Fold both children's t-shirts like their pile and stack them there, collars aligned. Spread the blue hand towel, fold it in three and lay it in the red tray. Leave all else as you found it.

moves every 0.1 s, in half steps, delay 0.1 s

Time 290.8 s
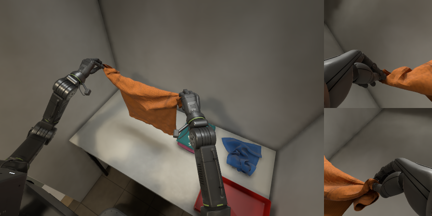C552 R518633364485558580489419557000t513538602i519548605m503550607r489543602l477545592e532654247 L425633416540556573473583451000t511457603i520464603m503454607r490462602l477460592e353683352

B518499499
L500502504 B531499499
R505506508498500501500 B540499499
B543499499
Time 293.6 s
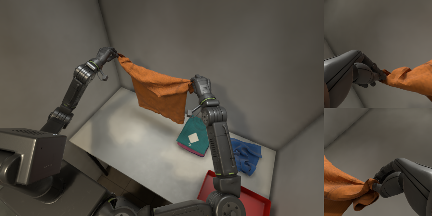C552 R532633386485559580489419558000t513538602i519548605m503550607r489543602l477545592e545654269 L439633438541556572472583452000t511457603i520464603m503454607r490462602l477460592e367683375

hold
R500506512500502500500 L500502512
R504514528497504499500 L504508528498502501500
R507528552494504499500 L508518551497504502500
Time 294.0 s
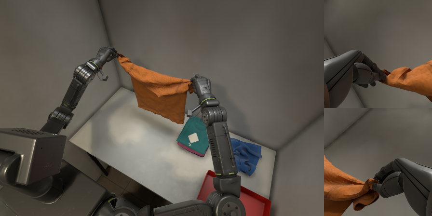C552 R532633386485559580489419558000t513538602i519548605m503550607r489543602l477545592e545654269 L439633439541556572472583452000t511457603i520464603m503454607r490462602l477460592e367683375

R510540569492506498500 L512526568497506502500
R512548575492506498500 L513532574497506502500
R513550574492508498500 L512534573495504503500
R514552567492508498500 L511538564495504503500
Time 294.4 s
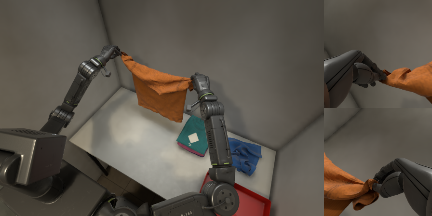C552 R534639397488562578491422561000t513538602i519548605m503550607r489543602l477545592e543656278 L441637449542558570470582451000t511457603i520464603m503454607r490462602l477460592e369681376

R512554561492506498500 L513538558494504501500
R512556554492506498500 L511542552494504501500
R512556549492504498500 L513544546495502503500
R514558541492504498500 L513546539493500504500
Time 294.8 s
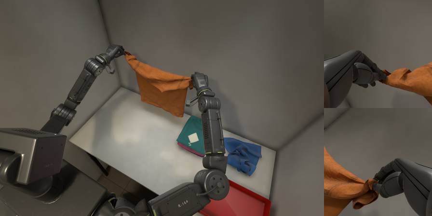C552 R536648407491565575492424565000t513538602i519548605m503550607r489543602l477545592e538658289 L443643459543561567467579449000t511457603i520464603m503454607r490462602l477460592e372679377

R512558535490502499500 L513550532493500504500
R513562528490502499500 L513552528493500504500
R513566525490502499500 L512556523493500504500
R511568521492502498500 L510562520493500507500
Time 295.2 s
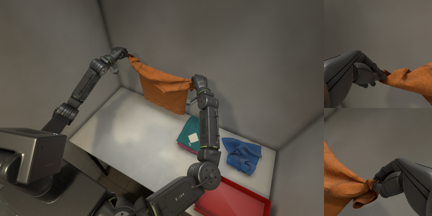C552 R539660415492570571492429570000t513538602i519548605m503550607r489543602l477545592e534662296 L446653467542565564465576445000t511457603i520464603m503454607r490462602l477460592e375678378

R510570520490502499500 L511568517492500505500
R507570515490500499500 L508568514492500505500
R505568508490500499500e476512526 L505568508492500505500
R500564500489498497500 L500564500490500506500
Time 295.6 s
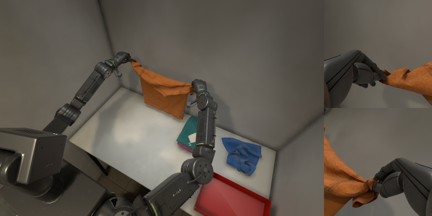C552 R541672419493574567493433574000t513538602i519548605m503550606r489543602l477545592e529665301 L448665471540569560462572442000t511457603i520464603m503454607r490462602l477460592e377680377

R496558490489498497500 L495562489491500508500
R489552479490494499500 L486558473491500508500
R483550468490492499500 L480554461490500506500
R477548460489488497500 L475554452490500506500
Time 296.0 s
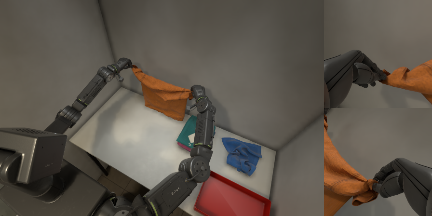C552 R541683419492578562491438578000t513538602i519548605m503550606r489543602l477545592e528668302 L447676470537574556459567438000t511457603i520464603m503454607r490462602l477460592e376683376

R477548455489486497500 L473554449488500507500
R475550452489486497500 L471556445488500507500
R474550450487484499500 L469556444488500507500
R471552445486482497500 L467558440488500507500e453528473
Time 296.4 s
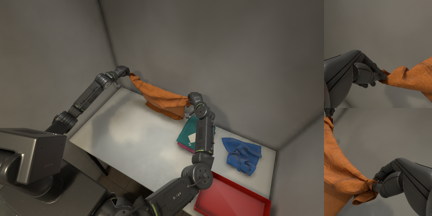C552 R537692412489582556484443581000t513538602i519548605m503550606r489543602l477545592e530672297 L443686462533579551457561434000t511457603i520464603m503454607r490462602l477460592e369690372

R468552442486480497500 L465558437488498507500e450526470
R466552439485480495500 L463560433488498507500
R464554435485478495500 L463558429488498507500
R463554433485478495500 L462560427486498508500
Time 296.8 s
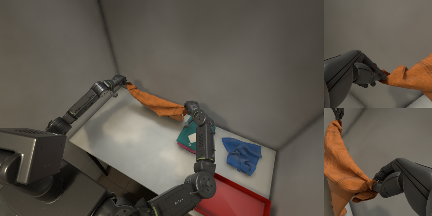C552 R532702403485587548474450583000t513538602i519548605m503550606r489543602l477545592e533676290 L437697451530584546455555429000t511457603i520464603m503454607r490462602l477460592e360695366

R461554434485476495500 L462558427486498508500
R463554433484476493500e510510468 L461558430486496508500
R461552434484474493500e509508469 L461558430486496508500
R463552433486474492500e508508471 L461558430486498508500
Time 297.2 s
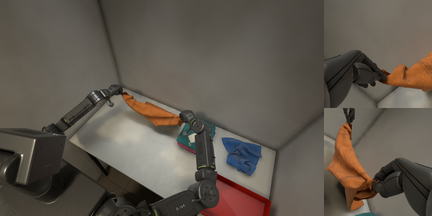C552 R526711391483591538461458582000t513538602i519548605m503549606r489543602l477545592e535679283 L430707439525588540454547425000t511457603i520464603m503454607r490462602l477460592e351699359

R463552433486474492500e505510474 L461558430488498507500
R463554433486472492500e502512477 L461558430486498508500
R462552432487470491500e502512477 L463558429486498508500
R460552433487470491500e502512480 L463558429486498508500
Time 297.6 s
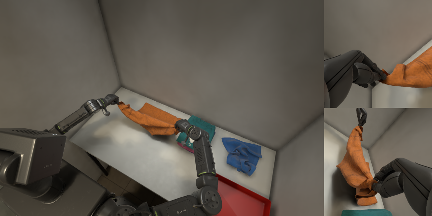C552 R519721380482595527447467578000t513538602i519548605m503549606r489543602l477545592e537680277 L423718427520592534453540421000t511457603i520464603m503454607r490462602l477460592e343702351

R461550434487470491500e501510478 L461556430485498507500
R462546436489470490500e501508483 L462554432487496506500
R464542438490470492500 L463550433488496507500
R467540440492472491500 L465546437490496506500
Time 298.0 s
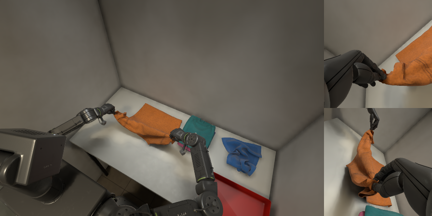C552 R514729370483597519434475571000t513538602i519548605m503549606r489543602l477545592e537682273 L418726416516595528453532418000t511457603i520464603m503454607r490462602l477460592e335702343

R468538442493474493500 L467544440490496506500
R469534446493476493500 L469542444492496505500
R470530448494478494500 L471538445492496505500
R475524457494482494500 L476530454493496504500
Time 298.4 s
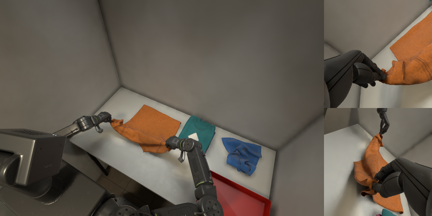C552 R508736360486598512422482560000t513538602i519548605m503549606r489543602l477545592e537684270 L412735406512597522454525415000t511457603i520464603m503454607r490462602l477460592e330702336

R482516467497486495500 L480522465
R490508480 L489512479497498502500
hold
R498500497
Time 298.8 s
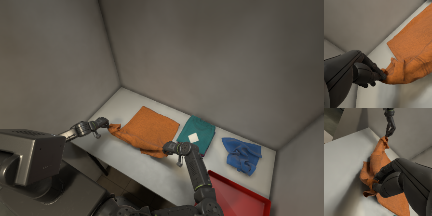C552 R504740352488599508416486552000t513538602i519548605m503549606r489543602l477545592e538684267 L408740398510598519455521413000t511456603i520464603m503454607r490462602l477460592e327702331

hold
hold
hold
hold
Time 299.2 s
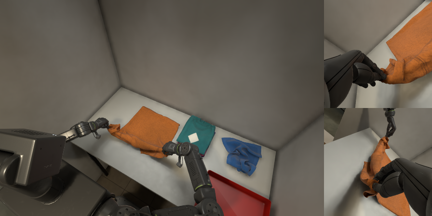C552 R504741352488599507415486551000t513538602i519548605m503549606r489543602l477545592e538684267 L407740398509598518455521413000t511456603i520464603m503454607r490462602l477460592e327702331

hold
hold
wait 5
R496494490499500498500 L493488497494500501500
R493488485498500497500 L490478495489500505500
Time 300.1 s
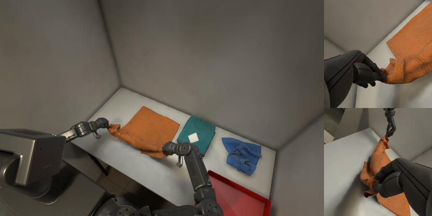C552 R504740352488599507415486551000t513538602i519548605m503549606r489543602l477545592e538684267 L407740398509598518455520413000t511456603i520464603m503454607r490462602l477460592e327702331

R493484481497498495500 L487472494482500509500
R495486484497498495500 L489474497477500512500
R501496497498496497500 L498486508477500512500
R508508514498494497500 L508502521480500510500
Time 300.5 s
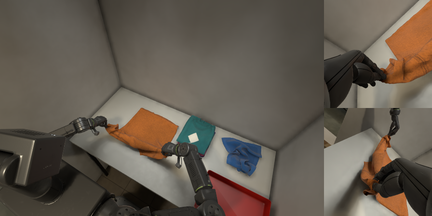C552 R503738349491599506415489551000t513538602i519548605m503549606r489543602l477545592e539683266 L405736397504600508455509411000t511456603i520464603m503454607r490462602l477460592e326699336

R515520528499490498500 L518516533484500508500
R518526533499488498500 L524526542487500506500
R518528533499490498500 L524528542490500506500
R515528528499492498500 L521530537492502505500
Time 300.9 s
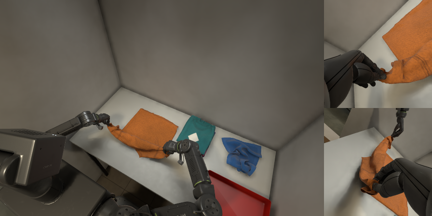C552 R506742354491600504412491546000t513538602i519548605m503549606r489543602l477545592e537684271 L408740403499600498455498411000t511456603i520464603m503453608r490462602l477460592e332700343

R513526525498494497500e483506541 L517528532493502504500
R511526521501494497500e484504538 L518530529493502504500
R510526520501494497500 L518532529495504503500
R509528518 L515534528495504503500
